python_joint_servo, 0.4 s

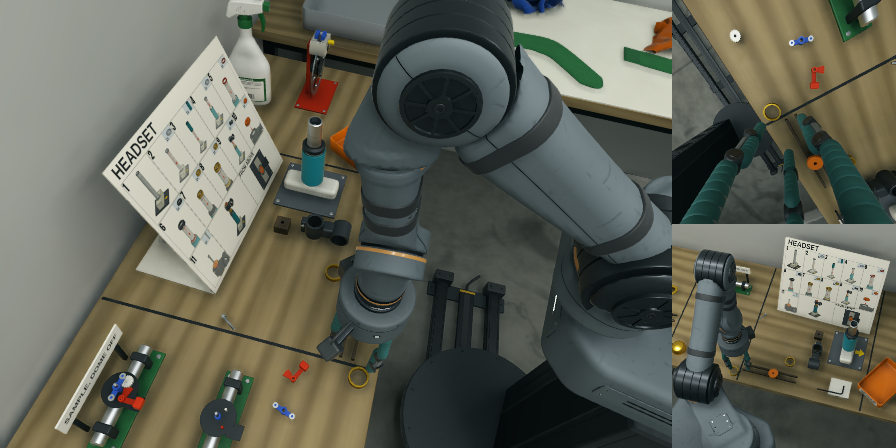R joints -58 44 48 142 5 -12 80, 366 185 77, 0 -1 -100, 91 42 -1, 57. Torso joints 815. Base. Camera 341 475 792, 19 -56 -81, -90 -42 8
arm.servo_j([-1.004, 0.766, 0.837, 2.485, 0.082, -0.202, 1.393])
arm.gripper.move(0.057)
torso.move(0.815)
base.move(0.000, 0.000, 0.000)

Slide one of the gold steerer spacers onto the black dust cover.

arm.servo_j([-1.095, 0.796, 0.964, 2.445, 0.074, -0.307, 1.529])
